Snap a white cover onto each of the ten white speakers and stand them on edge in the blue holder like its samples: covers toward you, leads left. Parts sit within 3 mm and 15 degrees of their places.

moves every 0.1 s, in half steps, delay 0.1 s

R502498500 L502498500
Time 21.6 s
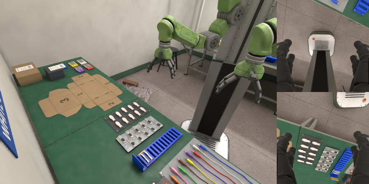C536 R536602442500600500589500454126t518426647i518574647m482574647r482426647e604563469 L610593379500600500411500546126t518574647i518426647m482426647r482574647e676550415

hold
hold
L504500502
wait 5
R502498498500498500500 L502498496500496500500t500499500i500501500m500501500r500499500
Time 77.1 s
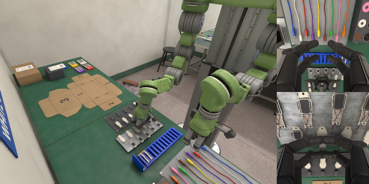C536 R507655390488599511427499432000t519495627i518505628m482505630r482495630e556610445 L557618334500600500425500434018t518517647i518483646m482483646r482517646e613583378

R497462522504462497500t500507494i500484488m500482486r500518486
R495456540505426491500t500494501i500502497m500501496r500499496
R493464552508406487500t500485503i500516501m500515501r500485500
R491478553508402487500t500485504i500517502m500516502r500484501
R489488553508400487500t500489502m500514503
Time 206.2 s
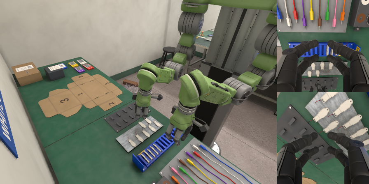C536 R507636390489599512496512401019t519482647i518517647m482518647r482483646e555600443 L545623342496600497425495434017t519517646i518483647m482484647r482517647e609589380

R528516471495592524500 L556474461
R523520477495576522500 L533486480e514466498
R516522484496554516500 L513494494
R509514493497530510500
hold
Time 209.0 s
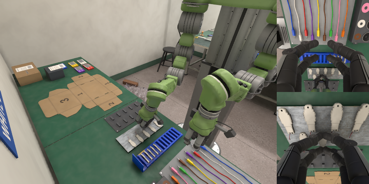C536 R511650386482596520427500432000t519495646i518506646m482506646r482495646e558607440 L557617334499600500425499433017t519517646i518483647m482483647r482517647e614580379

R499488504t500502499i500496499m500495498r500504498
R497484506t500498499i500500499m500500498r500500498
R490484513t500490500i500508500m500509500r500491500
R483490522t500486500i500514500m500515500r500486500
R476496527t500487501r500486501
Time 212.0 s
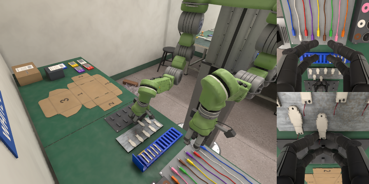C536 R502652396481596520427500431009t519487646i518512646m482506643r482494643e556609446 L557617334499600500425499433017t519517646i518483647m482483647r482517647e614580379

hold
R502492500
R502482500500496500500
R507468493502480498500
R514460484505458495500
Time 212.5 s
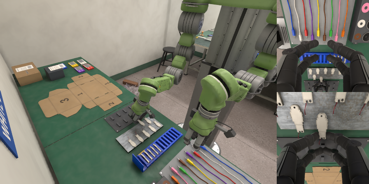C536 R502650396480596520429500429009t519487646i518512646m482506643r482494643e556609445 L557617334499600500425499433017t519517646i518483647m482483647r482517647e614580379

R522460473509434491500
R527466465511416489500
R529474461511408489500
R529478459509408493500
R529482461506406501500e521496507
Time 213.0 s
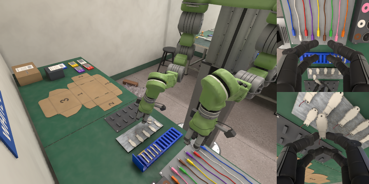C536 R508641387476596513490511401009t519487646i518512646m482506643r482494643e558603443 L557617334499600500425499433017t519517646i518483647m482483647r482517647e614580379

R529484463501406508500e526506517
R529488463501406510500e527514526
R529490463500406514500e523516525
R529490463499410524500e528518536
R531492464498414534500
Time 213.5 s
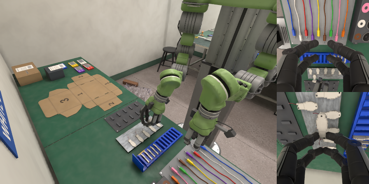C536 R515638376465593490568517428009t519487646i518512646m482506643r482494643e564605448 L557617334499600500425499433017t519517646i518483647m482483647r482517647e614580379

R531492466497416542500
R531494466496418546500 L499498506
R529496465495422552500 L481492524500500498500
R529496465494428558500 L458482547
R527498465493438568500 L433474564499500494500
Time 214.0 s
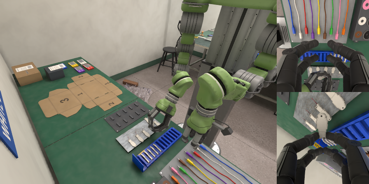C536 R523635365450574455586551489009t519487646i518512646m482506643r482494643e572612462 L554616337500600500425500433017t519517646i518483647m482483647r482517647e613580379

R527500465492448576500 L420470574499500490500
R527502463489452581500 L409470577500502486500
R527502465490454579500 L406476572500502484500
R524504471491460565500 L402490568499502480500
R517502480494470548500 L403508562499502478500
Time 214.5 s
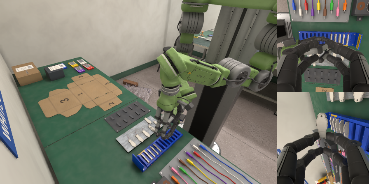C536 R529634354441532425533593514009t519487646i518512646m482506643r482494643e576618477 L531610355513599499425509434017t519517646i518483647m482483647r482517647e596568382

R509502489496484528500 L417544552499502480500
Re500502502 L437574536498500484500e416522507
Re500498498 L465580518499500492500e453538504
Rt500511495i500486495e500496498 L487564504e482540500
L502538500e498530498
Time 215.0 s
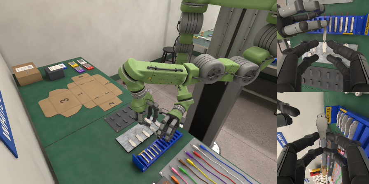C536 R531634352445520419515598514009t519487646i518512646m482506643r482494643e576619479 L514623365529596498427521435017t519517646i518483647m482483647r482517647e572566384

L504514499e502516498
Le500506498
hold
L504502501500500500500
L508516499502502500500
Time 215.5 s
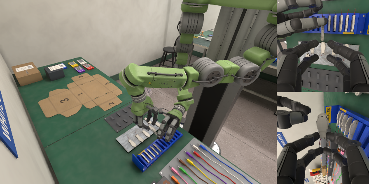C536 R531634352445520419515598514009t519487646i518513646m482506643r482494643e576619479 L514627365528596498427520435017t519517646i518483647m482483647r482517647e572570384

L514528500502504500500
L514528500
L512520500502502500500e508512499
L508514501502502500500e506504499
L506508501t500498500i500503500m500503500r500497500
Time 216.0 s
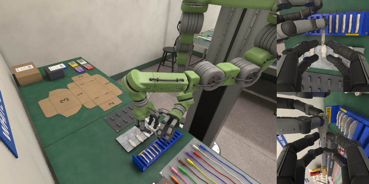C536 R531634352445520419515598514009t519487646i518513646m482506643r482494643e576619479 L517633365528596499426522437017t519517646i518483647m482483647r482517647e574574384

L504502501t500496500i500505500m500505500r500495500
Lt500496500i500505500r500495500
Lt500496500i500505500m500505500r500495500
Lt500496500i500505500m500505500r500495500
Lt500496500i500505500m500505500r500495500
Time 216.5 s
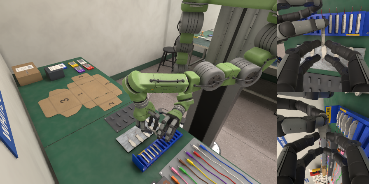C536 R531634352445520419515598514009t519487646i518513646m482506643r482494643e576618479 L517634365528596499425521437007t519512646i518489647m482488647r482511647e575574384

Lt500496500i500505500m500505500r500495500
Lt500501500i500501500m500505500r500495500
Lt500497498i500506497m500504498r500496498
Lt500493496i500512494m500509495r500491495
Rt500508497i500488496m500493498r500506498 Lt500488495i500516492m500514492r500485492
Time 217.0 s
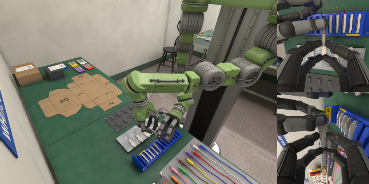C536 R531634352445520419515598514009t519487646i518513646m482506643r482494643e576618479 L517634365528596499425522437002t519510646i518492647m482494646r482506646e575574383

Rt500503499i500496499m500498499r500502499 Lt500488495i500516492m500514492r500485492
Rt500499500i500501500m500501500r500499500 Lm500514493
Rt500499500i500501500
Rt500498500i500502500m500502500r500498500
Rt500498500i500502500m500502500r500498500
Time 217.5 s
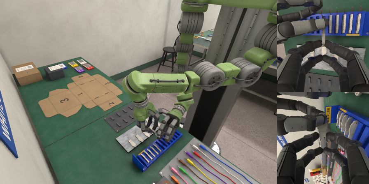C536 R531634352445520419515598514013t519486646i518515647m482507644r482493644e576618479 L517634365528596499425521437001t519509646i518492646m482494645r482505646e575574384

Rt500497500i500503500m500503500r500497500
Rm500506501r500495501
Rt500498500m500507502r500493502
Ri500501500m500507502r500493502
Rm500506502r500494502
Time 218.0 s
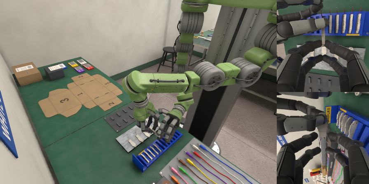C536 R531634352445520419515598514019t519482646i518518647m482514645r482486645e576618479 L517634365528596499425521437001t519509646i518492646m482494645r482505646e575574384

Rt500499500
R502498502
R509498511
R519498527r500499500
R538498551
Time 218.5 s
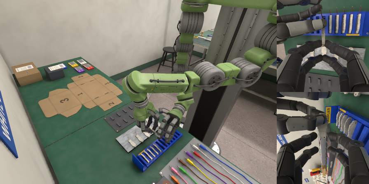C536 R532634354445520419515598514021t519481646i518518647m482518647r482482646e576618480 L517634365528596499425522437001t519509646i518492646m482494645r482505646e575574384

R545496574
R519494599
R483490615498504498500 L504498501500500502500
R458490609500522488500 L513502492499500506500
R446488592501544478500 L522506485496498512500
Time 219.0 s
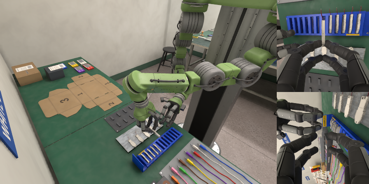C536 R534633377443522420518597514021t519481646i518518647m482518647r482481646e578614501 L517634365527596499425521437001t519509646i518492646m482494645r482505646e575574384

R443486569502564468500 L528514484495498524500
R449488550503574462500 L532520490496496534500
R455490538502574450500 L531528498495496538500
R457490533500570439500 L524530503493496535500
R458492529497566433500 L516530504495496526500
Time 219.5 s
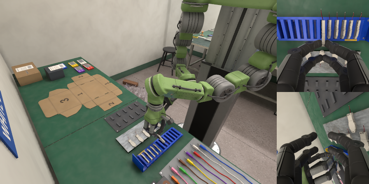C536 R520631394422548461554584495021t519481646i518518647m482518647r482481646e577613496 L523639362502600495424498435001t519509646i518492646m482494645r482505646e592591386

R458492525495562431500 L508526503498498514500
R459494523495560429500 L502516502499500506500
R457496521495558427500
R457498519500546421500
R459498517502530420500
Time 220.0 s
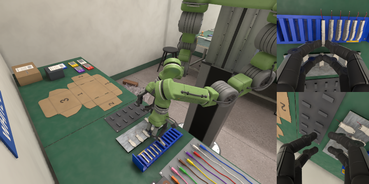C536 R509631401456589494581537454021t519481646i518518647m482518647r482481646e573609468 L524644363492599493426489434001t519509646i518492646m482494645r482505646e601600388

R468502514503516432500
R478508511502510450500
R491510507502504472500e468462486 Le498502500
hold
hold
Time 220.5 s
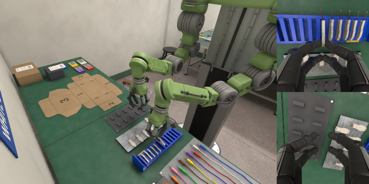C536 R504633404501600500584499445021t519481646i518518647m482518647r482481646e556595455 L524644363492599493426490434001t519509646i518492646m482494645r482505646e601600388

hold
R502498500
hold
L502506500
L504516501500502500500
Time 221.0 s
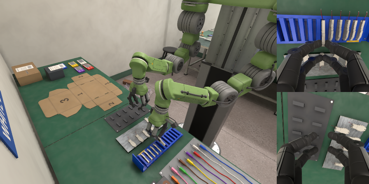C536 R504633404500600500584500445021t519481646i518518647m482518647r482481646e557594455 L524644363492599493426490434001t519509646i518492646m482494645r482505646e601600388

L504524501500504500500
L504524499500504502500
L502518500500504502500
L502512500
L502506500
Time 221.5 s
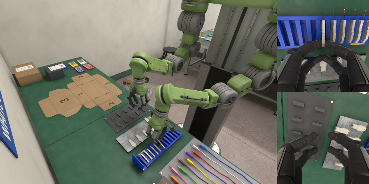C536 R504633404500600500584500445021t519481646i518518647m482518647r482481646e557595455 L524649363492599493424489436001t519509646i518492646m482494645r482505646e602602388

L504502497
L506502497
hold
Lt500494498i500508497m500507497r500493497
L506500501t501500500i500500501m500501500r500499500
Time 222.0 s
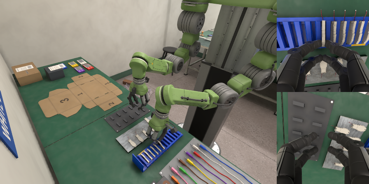C536 R504633404500600500584500445021t519481646i518518647m482518647r482481646e557595455 L525650362491599493424489436001t519509646i518492646m482494645r482505646e603603388

Lt500501500i500499500m500499500r500501500
Lt500501500i500498500m500499500r500501500
L504496501t500501499i500497499m500498499r500502499
L504486501t500502499i500496500m500498499r500503499
R506500497502514502500t500501500i500497499m500497499r500502499 L511460493t500504499i500495500m500495500r500505500
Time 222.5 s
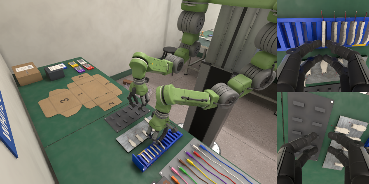C536 R504633404500600500584500445021t519481646i518518647m482518647r482481646e557595455 L525650362492599493424489436006t519511646i518490646m482492646r482508646e603603388

R515502492503540504500t500504499i500492497m500492498r500507498e508496497 L523428481500500498500t500505501i500494501m500493501r500508501e501492496
R524504483505566509500t500501500i500498499m500498500r500502500 L539410465502500496500i500495500m500493501r500507501
R531506478507586511500i500502501m500502501r500499501 L555414449505498495500i500497500
R534506474506596513500 L567428436505498493500
R536508474506598515500t500499501i500503501 L572438431505498493500
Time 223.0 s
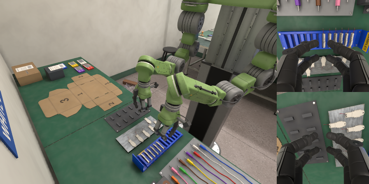C536 R509635400495600505545507411017t519483646i518516646m482516646r482484646e559596454 L535631354494600495424492436017t519517647i518483646m482484646r482516647e605598385

R536510474504598519500 L576446429505498493500m500499500r500501500
R534512474501598520500 L578450427505496493500
R533514476499598522500 L571458435505496493500
R533516476497598524500 L557470449
R531520480495586524500 L538482469502500496500
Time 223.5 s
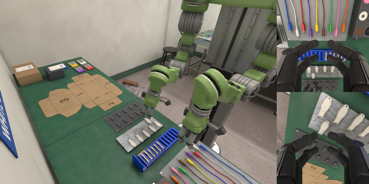C536 R517638394486598516457509410020t519482647i518518647m482518647r482482647e561600449 L553618336498600500425499434017t519517647i518483646m482483646r482517647e612585379

R522522485495566520500 L518492486
R513518492496542512500
R506508497
hold
R502498502500500500500
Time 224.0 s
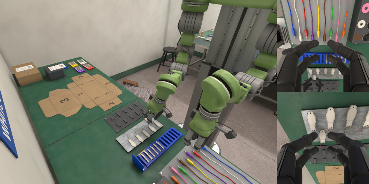C536 R521642391482596521423500436020t519482647i518518647m482518647r482482647e563602446 L557617333500600501425500434017t519517647i518483646m482483646r482517647e614582378

hold
hold
R502514502t500506500i500495500m500495500r500505500
R501528504e501512504
R499530504t500506500i500495500m500494500r500505500e501510504
R499526504t500506500i500494500m500494500r500505500e501508504
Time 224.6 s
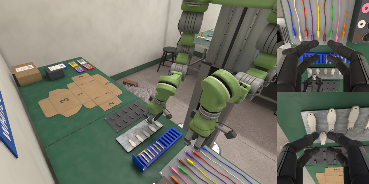C536 R521645391482596521423500436012t519486647i518515647m482515647r482485647e563604446 L557617333500600501425500434017t519517647i518483646m482483646r482517647e614582378

R500520502t500506500i500495500m500494500r500505500
R502512502t500506500i500494500m500494500r500505500
R502504502t500505500i500494500m500494500r500505500
R499500504t500501500i500497500m500498500
R495500509t500505498i500493497m500493497r500507497
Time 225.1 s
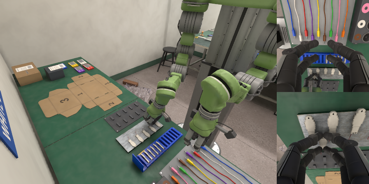C536 R521650391482596521423500436000t519494647i518508647m482507647r482492647e563605447 L557617333500600501425500434017t519517647i518483646m482483646r482517647e614582378

R490500517m500494497r500506497
R488500519t500506498i500493497m500493497r500506497
R490498515t500505498
R495492507
R500486502m500494498
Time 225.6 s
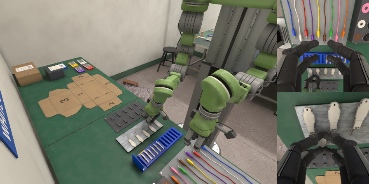C536 R519650394483596521423500436000t519495647i518507647m482506647r482493646e563606449 L557617333500600501425500434017t519517647i518483646m482483646r482517647e614582378

R497484506t500500499i500498499m500499499r500501499
R492486513t500490500i500508500m500509500r500492500
R483490524t500485500i500513500m500515500r500487500
R478496529t500486500i500513500r500487500
R476502533t500493500i500508500
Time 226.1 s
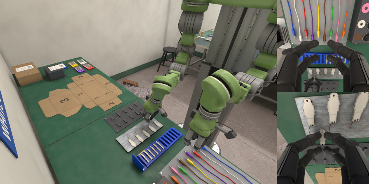C536 R517647397482596521423500436009t519487647i518512647m482512647r482488646e563604450 L557617333500600501425500434017t519517647i518483646m482483646r482517647e614582378

R476504531
R481504526
R488502519
R494502511
R499500504
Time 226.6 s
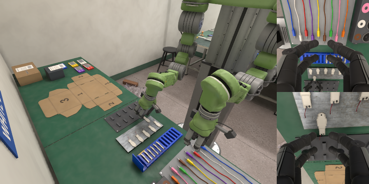C536 R511648404482596521423500436024t519480647i518520647m482521647r482479646e562606453 L557617333500600501425500434017t519517647i518483646m482483646r482517647e614582378

hold
hold
R502508502
R502518502
R502518502
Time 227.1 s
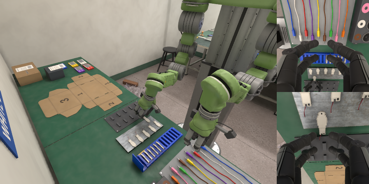C536 R511649404483596521423500436024t519480647i518520647m482521647r482479646e562606454 L557617333500600501425500434017t519517647i518483646m482483646r482517647e614582378

R502514502
R502508502
R500504502t500504500i500497500m500496500r500502501
Rt500506500i500494500m500494500r500504501
Rt500506500r500505500
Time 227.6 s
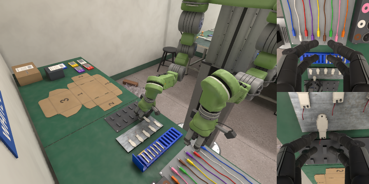C536 R510652404482596521423500436021t519482647i518519647m482519647r482480647e563608454 L557617333500600500425500434017t519517647i518483646m482483646r482517647e614582378

Rt500505500i500494500m500494500r500506500
Rt500502499i500498499m500498499r500503499
Rt500505497i500492497m500493497r500508497
Rt500509495i500487494m500488494r500512494
Rt500511495i500484493m500486494r500514494
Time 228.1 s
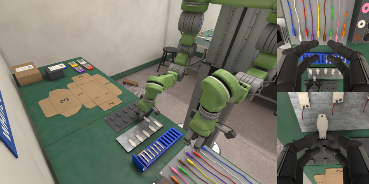C536 R510652404482596521423500436011t519487646i518514646m482511645r482488645e563608454 L557617333500600501425500434017t519517647i518483646m482483646r482517647e614582378

Rt500511496
Ri500485494
hold
hold
R502498500
R502492500
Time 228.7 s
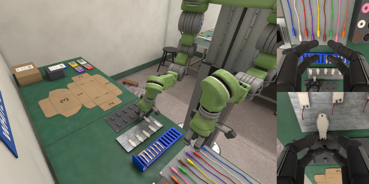C536 R510652404482596521423500436009t519488646i518513646m482505643r482493643e563608454 L557617333500600501425500434017t519517647i518483646m482483646r482517647e614582378

R502484500502496500500
R505470491504478499500
R511458479505456495500
R516458468507434491500
R520466458510416487500
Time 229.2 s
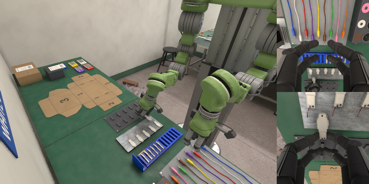C536 R512645401480596519439504421009t519488646i518513646m482505643r482493643e563604452 L557617333500600501425500434017t519517647i518483646m482483646r482517647e614582378

R520474454509406489500
R520478454507404491500
R520484454504404499500
R522486454501404508500
R522486456498404512500
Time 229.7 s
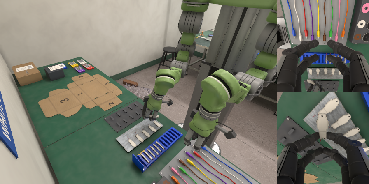C536 R516640389475596509512512401009t519488646i518513646m482505643r482493643e564601450 L557617333500600501425500434017t519517647i518483646m482483646r482517647e614582378

R522488456498406514500
R522490456499408522500
R522492456498412534500
R520492456496414544500
R522494458494416548500 L497498506
